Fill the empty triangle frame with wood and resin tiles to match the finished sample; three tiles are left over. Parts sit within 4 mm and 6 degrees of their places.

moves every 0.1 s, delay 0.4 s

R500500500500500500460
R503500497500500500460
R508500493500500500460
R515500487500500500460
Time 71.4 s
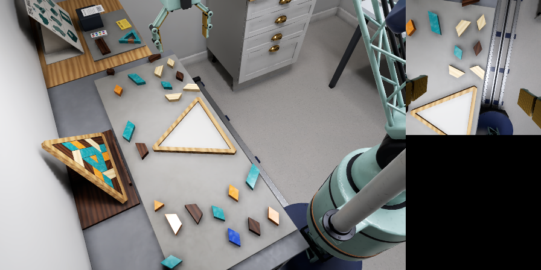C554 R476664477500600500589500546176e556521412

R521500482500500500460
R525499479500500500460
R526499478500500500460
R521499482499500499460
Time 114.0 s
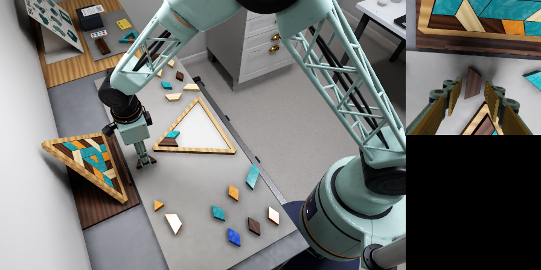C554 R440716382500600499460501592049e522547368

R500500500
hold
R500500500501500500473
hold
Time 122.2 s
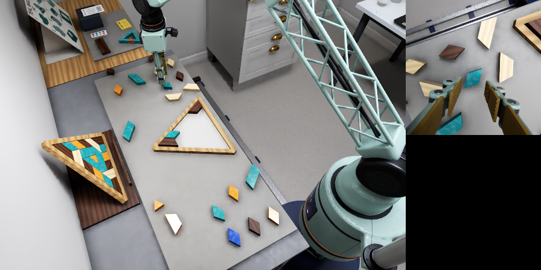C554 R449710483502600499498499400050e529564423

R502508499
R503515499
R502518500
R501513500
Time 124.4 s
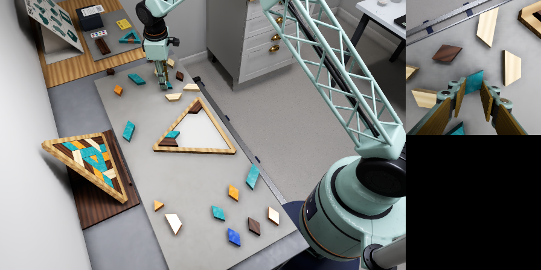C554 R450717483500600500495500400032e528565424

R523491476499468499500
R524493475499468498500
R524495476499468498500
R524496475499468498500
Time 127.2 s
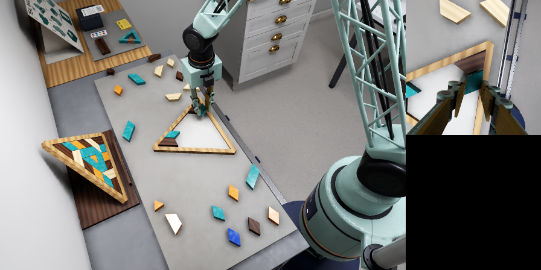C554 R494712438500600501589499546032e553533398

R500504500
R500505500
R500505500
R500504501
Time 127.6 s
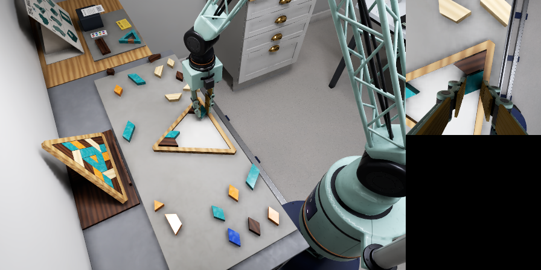C554 R494714438500600501589500546032e552534398

R500502502
hold
R500500501500500500510
R499500500500500500507
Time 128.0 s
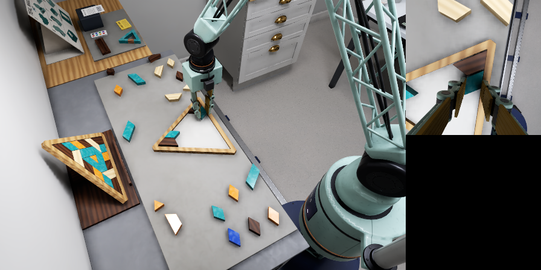C554 R494716438500600501589500546032e551535399

hold
R500500500
hold
hold
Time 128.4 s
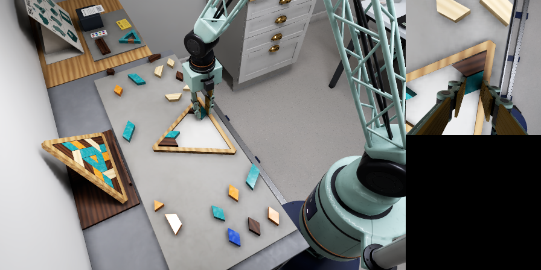C554 R494717438500600500589500546032e551536400

hold
R500494500
R499487501500501500511
R493481509500503500500
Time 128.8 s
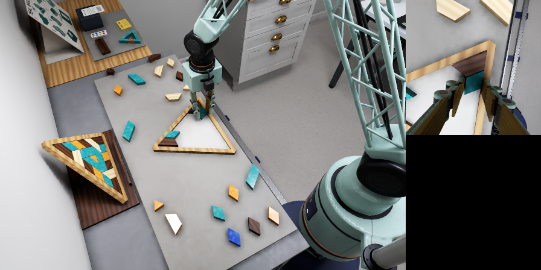C554 R494717438500600500589500546039e551536400

R486480518500506500500
R478483528499508499500
R473487535500508499500
R469493540500508500500
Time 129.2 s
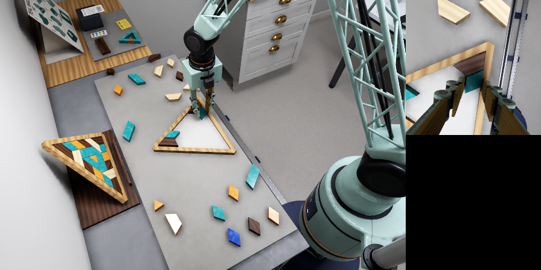C554 R494713439499600501589500545040e552534399

R469495540500508501500
R469496540501508501500
R469497540501508501500
R470498540501508501500
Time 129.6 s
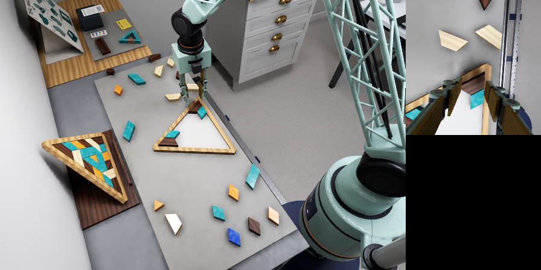C554 R482705453501600500594500533050e550538404

R469500541502508501500
R468501540502508501500
R469502540502508501500
R470504541502508502500
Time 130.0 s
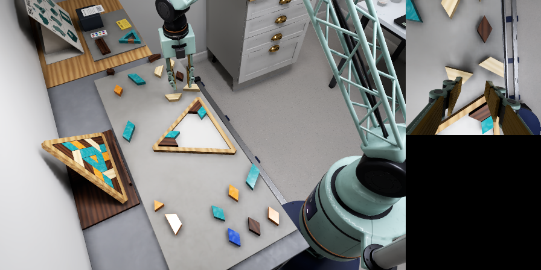C554 R469704470501600499598499522050e542547414

R469504540502508502500
R469506540501508502500
R469508539501508501500
R474511534502508501500
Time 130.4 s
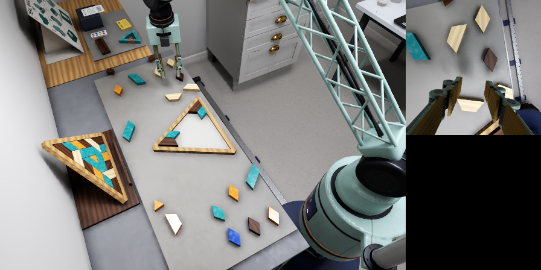C554 R455704487501600499599499510050e534560424

R480513526502507502500
R489512515502506502500
R495511507502505502500
hold
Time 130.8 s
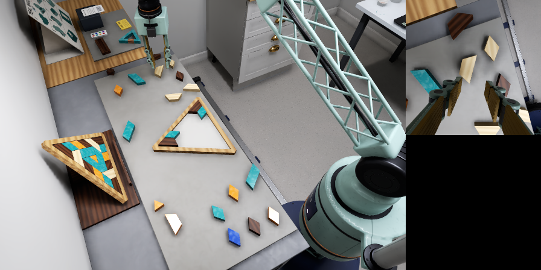C554 R444706501502600498600498500050e527572432

R500502501
hold
hold
hold
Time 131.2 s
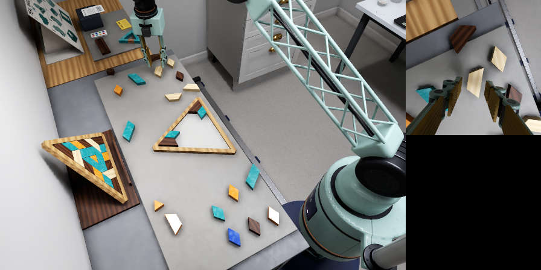C554 R439710507500600499600500491050e523581437

R501508500
R502515500500501500500
R502518500
R502513499
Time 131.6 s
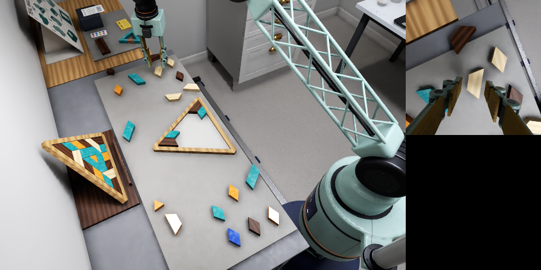C554 R440711507500600500600500491050e523581437

R501509500
R500505500
hold
R500500500500500500472
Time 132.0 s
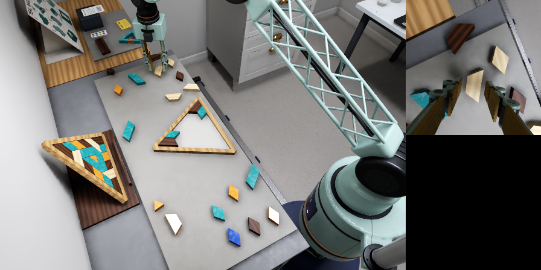C554 R440716507500600500600500491050e522582437

R500500500
hold
hold
hold
hold
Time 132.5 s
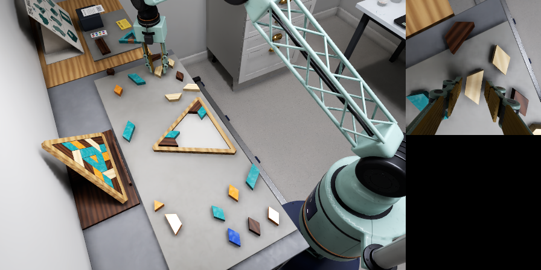C554 R440718507500600500600500491050e522583438

hold
hold
R500493500
R500487498
